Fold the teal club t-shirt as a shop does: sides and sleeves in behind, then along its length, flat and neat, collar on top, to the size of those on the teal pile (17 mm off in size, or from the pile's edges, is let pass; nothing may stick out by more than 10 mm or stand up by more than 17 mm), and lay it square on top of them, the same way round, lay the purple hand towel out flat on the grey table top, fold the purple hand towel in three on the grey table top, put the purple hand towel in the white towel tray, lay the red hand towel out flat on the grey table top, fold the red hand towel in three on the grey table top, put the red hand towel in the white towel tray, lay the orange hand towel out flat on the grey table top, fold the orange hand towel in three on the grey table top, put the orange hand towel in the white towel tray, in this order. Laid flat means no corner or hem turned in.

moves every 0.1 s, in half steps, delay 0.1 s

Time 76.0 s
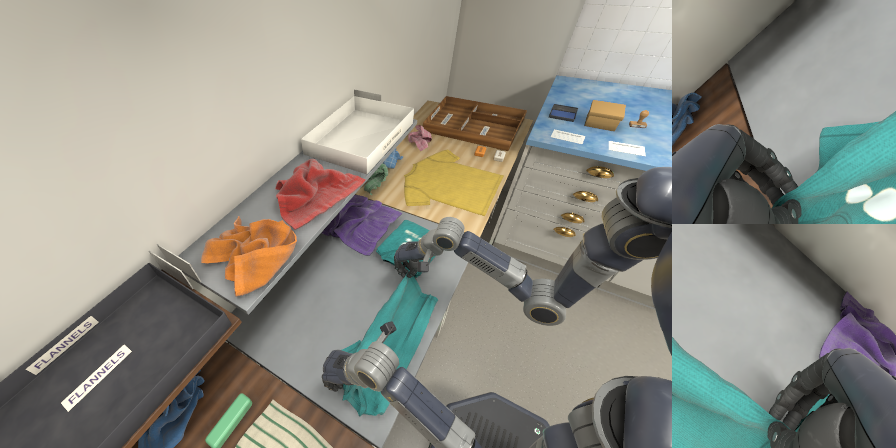C544 R541710408510599493417512555000t516543622i521558625m504557625r488553622l472555609e619690367 L490710332510599493583488446001t516458622i521442625m504443625r487448622l473446609e557690273

R520478486496500496500 L520480486496500496500
R520480488498500496500 L520480488496500496500
R520482488498500496500 L520480488498500496500
R520482488498500496500 L520482488498500496500
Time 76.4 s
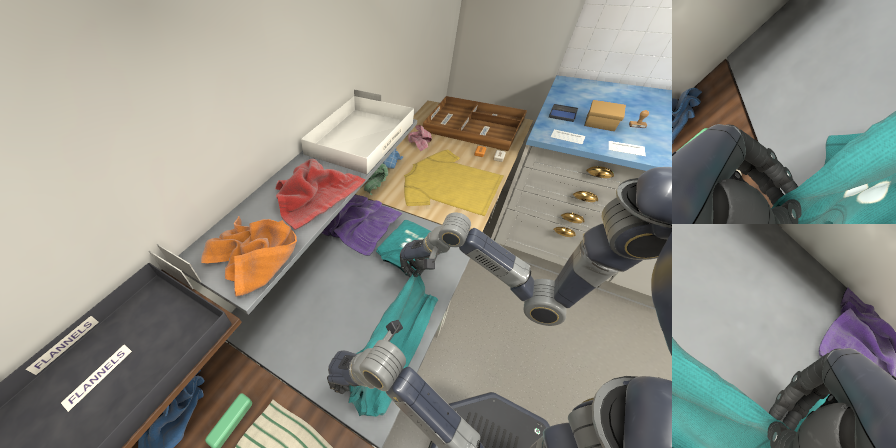C544 R545705405513599491418516555000t516543622i521558625m504557625r488553622l472555609e619690366 L495705330513599491583484446001t516458622i521442625m504443625r487448622l473446609e557690273

R518484488498500496500 L518484488498500496500
R518486488498500496500 L518484488498500496500
R516484488496500496500 L516484488498500496500
R516486488 L516486490498500496500
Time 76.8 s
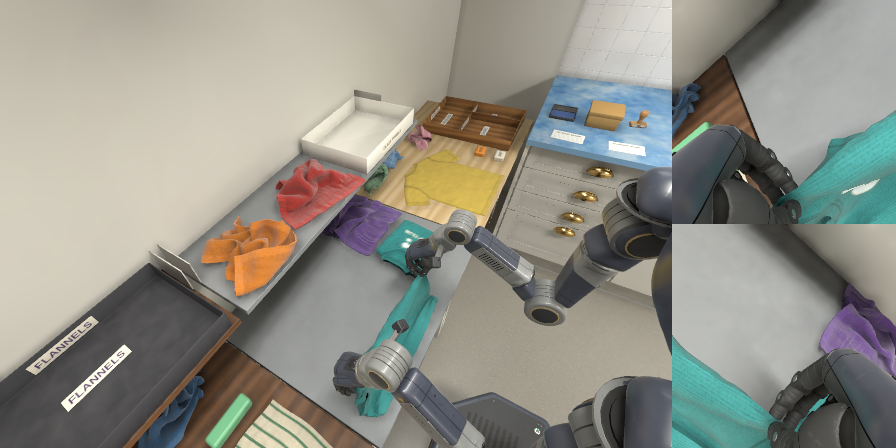C544 R548702403516598489418519554000t516543622i521558625m504557625r488553622l472555609e619690366 L498702327516598490582481446001t516458623i521442625m504443625r487448622l473446609e557690273

R516486490498500498500 L516488490498500498500
R518488490498500496500 L516488490498500498500
R516488490498500496500 L518488490498502496500
R514490490498500496500 L516488490498502496500
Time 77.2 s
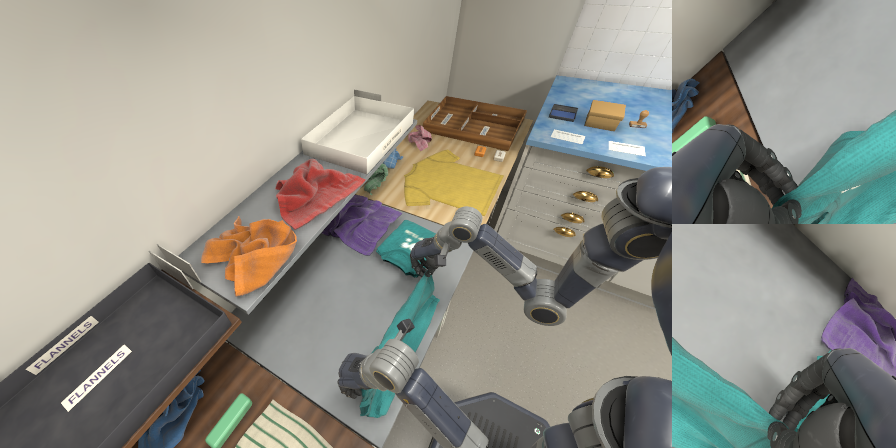C544 R552699401518598488419522554000t516543622i521558625m504557625r488553622l472555609e619690366 L502699325518598488581478446001t516458623i521442625m504443625r487448622l473446609e557690273

R514490490 L514490490496500496500
R514492492498500498500 L512492492
R510496496 L508496494
hold
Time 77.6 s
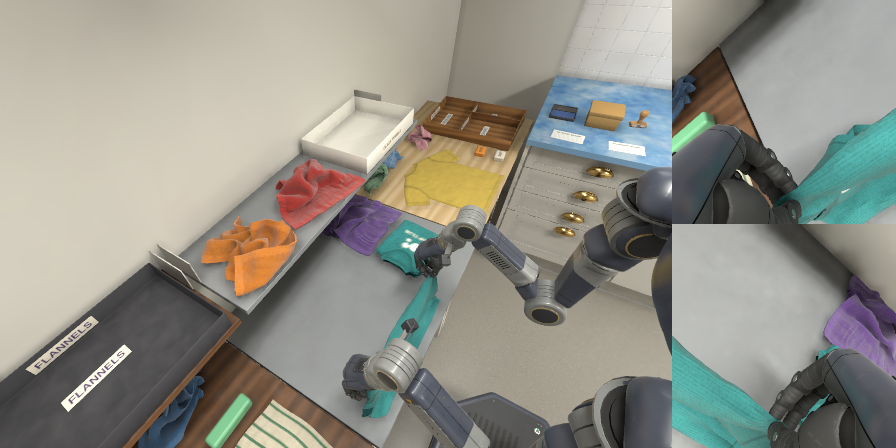C544 R554698399520597487419524554000t516543622i521558625m504557625r488553622l472555609e619690366 L504698323520597487581476446001t516459623i521442625m504443625r487448622l473446609e557690273

hold
L502498500
hold
hold
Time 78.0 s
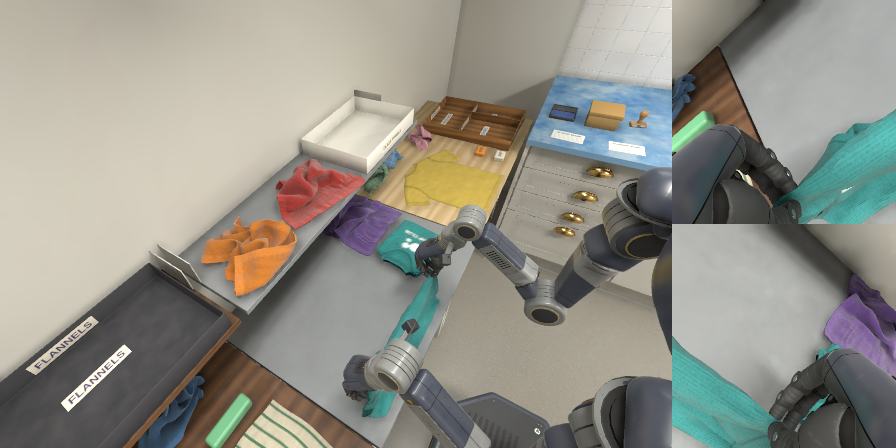C544 R554698399520597487419524554000t516543622i521558625m504557625r488553622l472555609e619690366 L504698323520597487581476446001t516459623i521442625m504443625r487448622l473446609e557690273

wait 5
R506494496 L508496496
R512490492 L512490492
R514490490 L514488492
R514490492 L514488492
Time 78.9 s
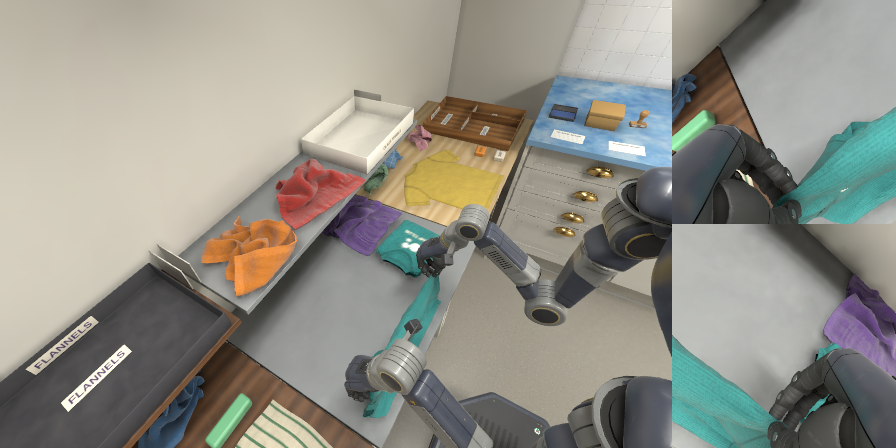C544 R556697398520597487419524554000t516543622i521558625m504557625r488553622l472555609e620691366 L506696322520597487581476446001t516459623i521442625m504443625r487448622l473446609e558690273

R514488492 L514490492
R512488492 L512490492
R512490492 L512488492
R514490492 L512488492
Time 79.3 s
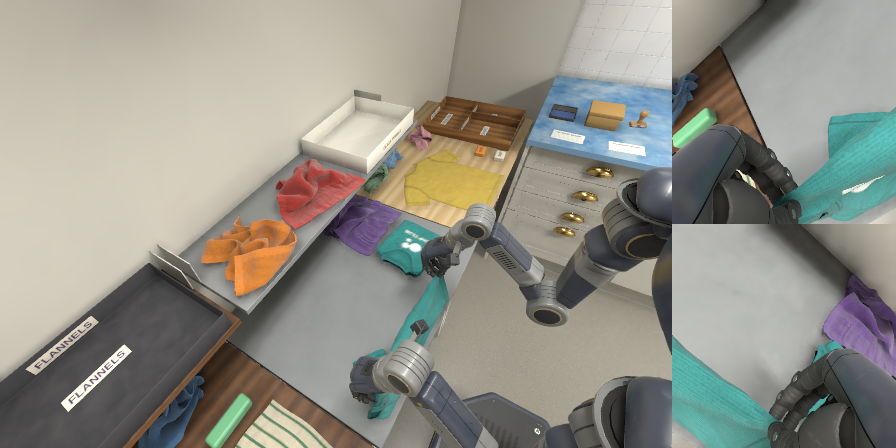C544 R558694396520597487419524554000t516543622i521558625m504557625r488553622l472555609e620691366 L508694320520597487581476446001t516459623i521442625m504443625r487448622l473446609e559690273

R514488492 L514490492
R512488492 L514490492
R508494494 L508494494
R504498498
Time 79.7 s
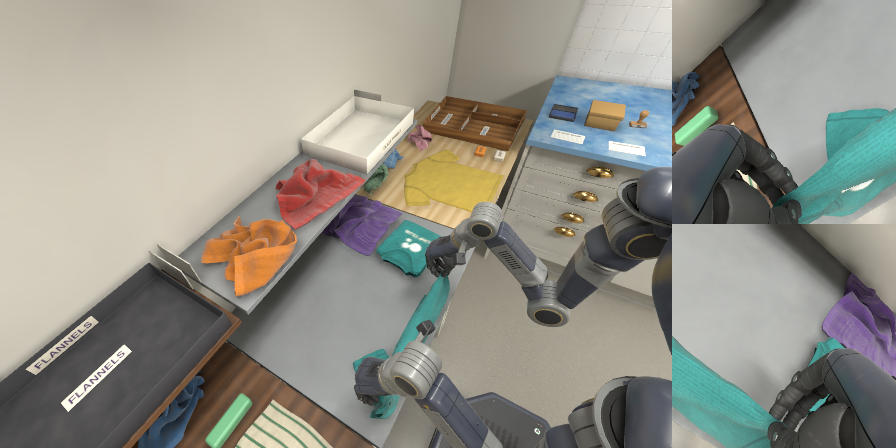C544 R561692395520597487419524554000t516543622i521558625m504557625r488553622l472555609e621691366 L510693319520597487581476446001t516459623i521442625m504443625r487448622l473446609e560690273

hold
hold
hold
hold
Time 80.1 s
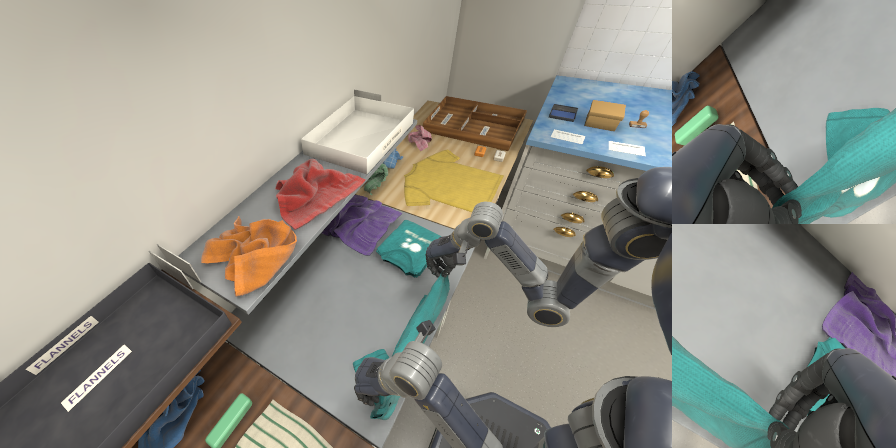C544 R561692395520597487419524554000t516543622i521558625m504557625r488553622l472555609e621691366 L510693319520597487581476446001t516459623i521442625m504443625r487448622l473446609e559690273

hold
hold
R500504500 L500504500
R498510502 L500508502
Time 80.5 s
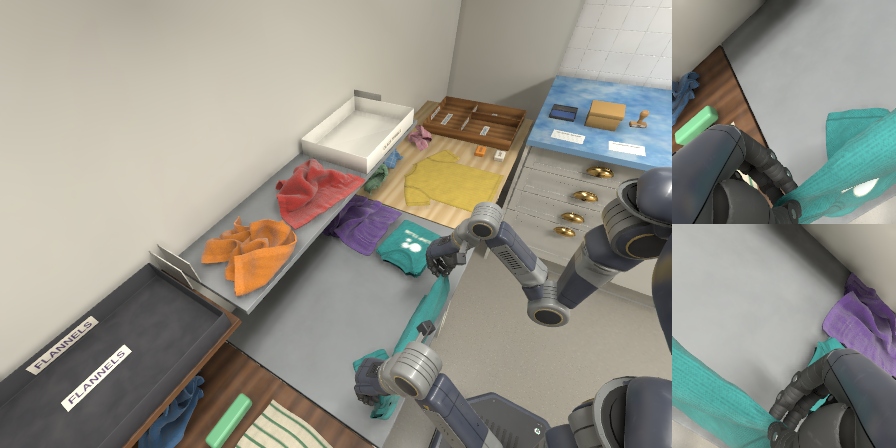C544 R560693395520597487419524554000t516543622i521558625m504557625r488553622l472555609e621691366 L510693319520597487581476446001t516459623i521442625m504443625r487448622l473446609e560690273

R498512502 L498512502
R498512502 L498512502
R496514502 L496514502
R496514504 L496514504
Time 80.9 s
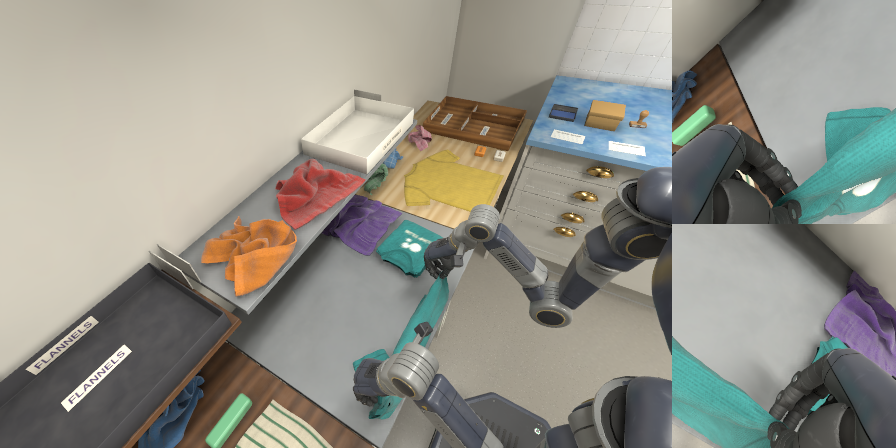C544 R559696396520597487419524554000t516543622i521558625m504557625r488553622l472555609e622691365 L509696320520597486581476446001t516459623i521442625m504443625r487448622l473446609e561691273

R494514506 L494514504
R492516506498500498500 L492514506498500498500
R490516506498500496500 L490516508498500496500
R488516510 L488516510
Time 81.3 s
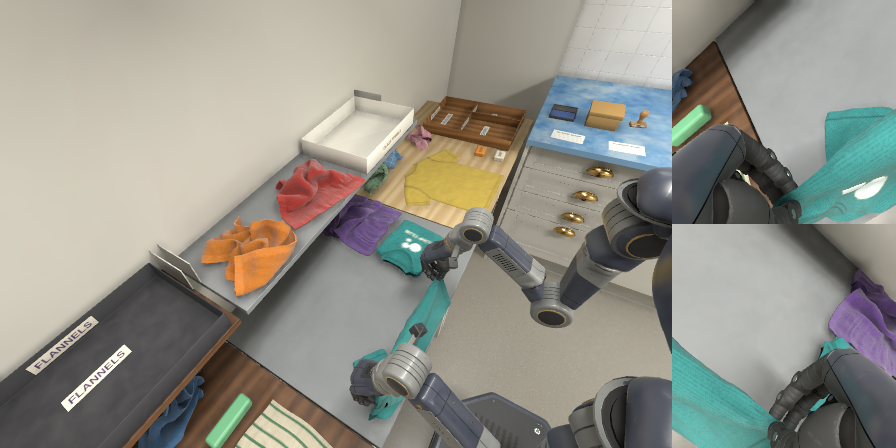C544 R557700397522596486420526553000t516543622i521558625m504557625r488553622l472555609e622691365 L507700321522596485580474447001t516459623i521442625m504443625r487448622l473446609e561690273

R486516510498500498500 L486516508498500498500
R486518510 L486518508
R486518510498500498500 L486518510498500498500
R486518510498500496500 L486518510498500496500
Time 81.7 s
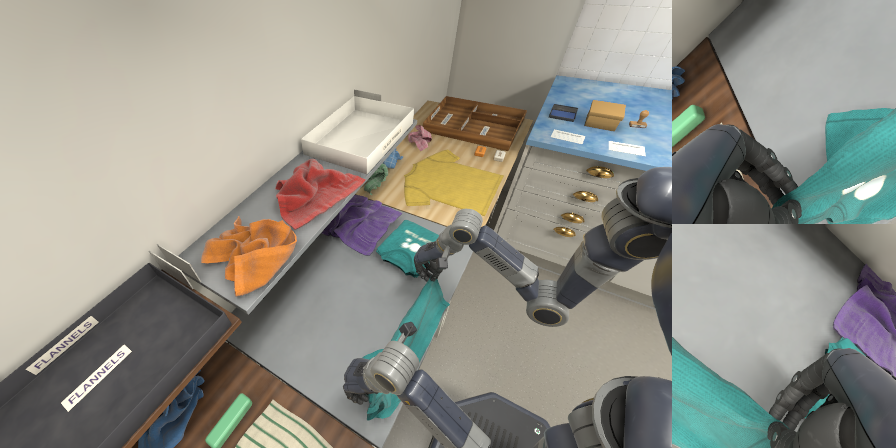C544 R554704399524596484420528553000t516543622i521558625m504557625r488553622l472555609e620691366 L504704323524596484580472447001t516459623i521442625m504443625r487448622l473446609e559690273

R486516510 L484516510e478494498
R486516510498500498500 L484516510498500498500
R486516510498500496500 L486518508498498496500
R486518510498500496500 L488518510498500496500
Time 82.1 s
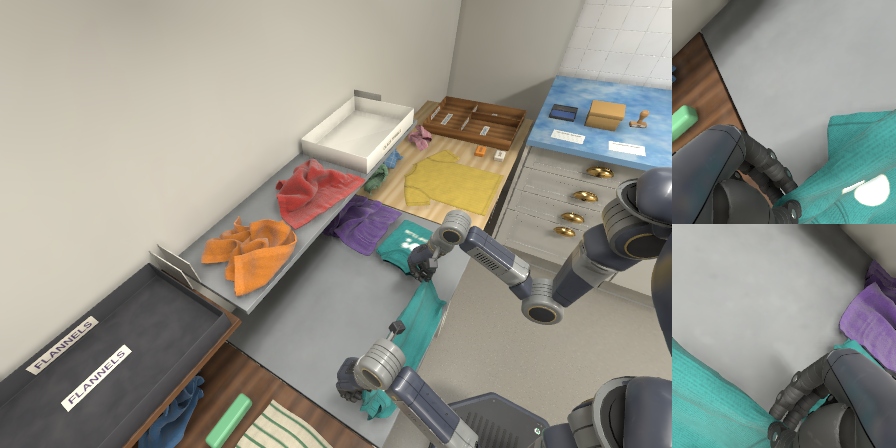C544 R550708402527595482421532552000t516543622i521558625m504557625r488553622l472555609e617690367 L500708326527595482579468448001t516459623i521442625m504443625r487448622l473446609e554689273

R488518510498500496500 L488516510498500496500
R488518510496500496500 L486516510496500496500
R486518510496500496500 L486518510496500496500
R486518508498500496500 L488518510498500496500
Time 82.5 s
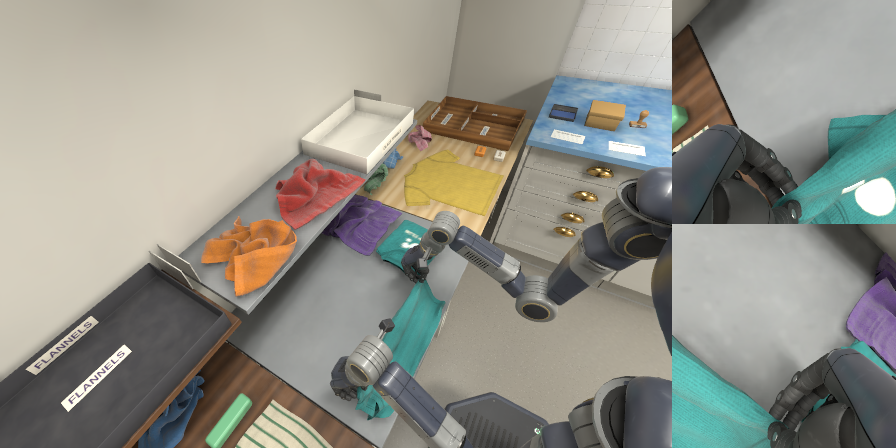C544 R547712404530593480422536551000t516543622i521558625m504557625r488553622l472555609e613689369 L497712328530593480578464449001t516459623i521442625m504443625r487448622l473446609e550687274

R486516508498500496500e478494502 L488516508498500496500
R488516508496500496500e478492502 L486516508496500496500
R488516510496500496500 L486516510496500496500
R488518510498500496500 L488516510498500494500
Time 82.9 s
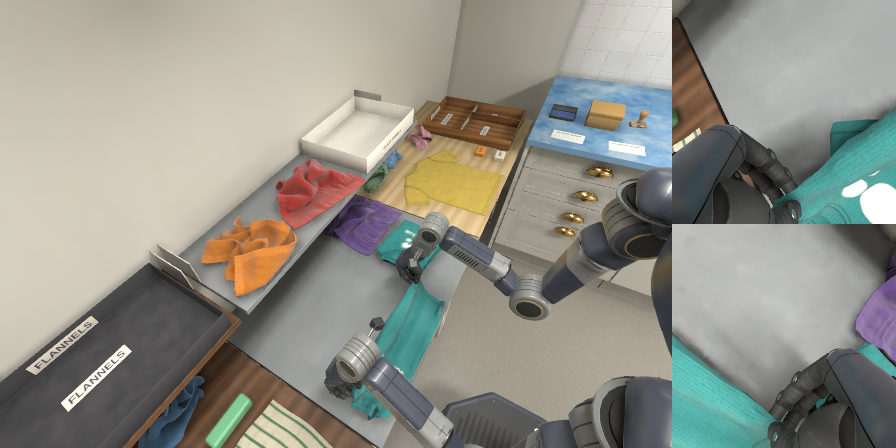C544 R544716406533592477424540550000t516543622i521558625m504557625r488553622l472555609e609687370 L494716330533592477576460449001t516459623i521443625m504443625r487448622l473446609e547686276

R486516510498500496500 L488516508498500496500
R486514508498500496500 L488516508498500496500
R488514508498500496500 L488516510
R488516510 L488514510498500498500
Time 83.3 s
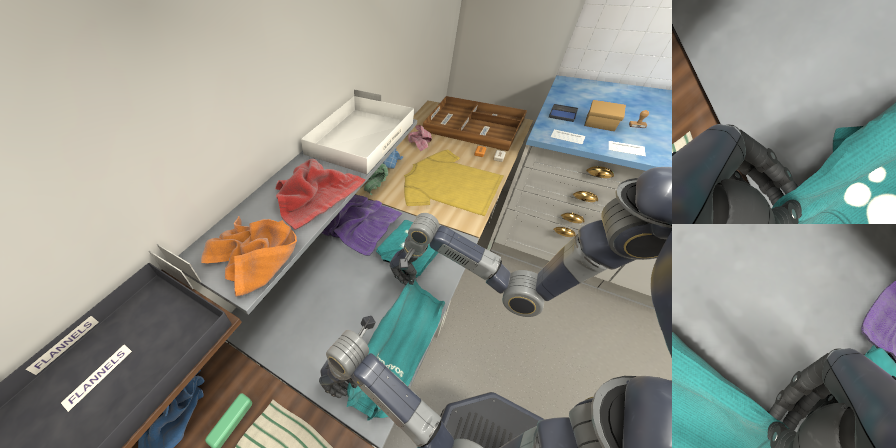C544 R541720408537590476425544550000t516543622i521558625m504557625r488553622l472555609e606686372 L491720332537590476575456450001t516459623i521443625m504443624r487448622l473446609e543684278

R488516510 L486514508
R488514508500500500500 L488514508
R490514508498500498500 L490514508500500500500
R490514508 L488514508
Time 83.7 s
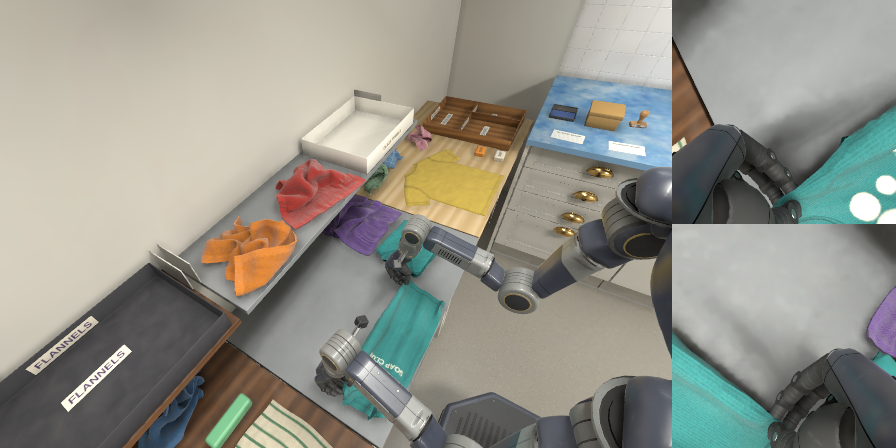C544 R537724410538589475426546549000t516543622i521558625m504557625r488553622l472555609e603684373 L487724334537589475574455451001t516459623i521443625m504443624r487448622l473446609e541683279

R488514508 L488514508498500498500
R488514508500500498500 L488512508
R488512510 L488510508
R488510508 L488512508500498500500
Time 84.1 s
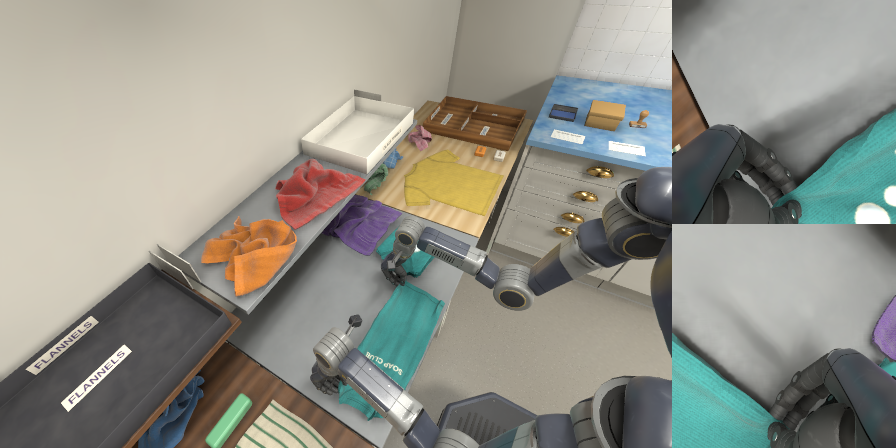C544 R535726412539589475426547549000t516543622i521558625m504557625r488553622l472555609e600683375 L484726336538589474574454451001t516459623i521443625m504443624r487448622l473446609e538681281

R490510508500500500500 L488510508
R490508508 L490508508500500500500
R488508508 L490508510
R488508508 L490508508
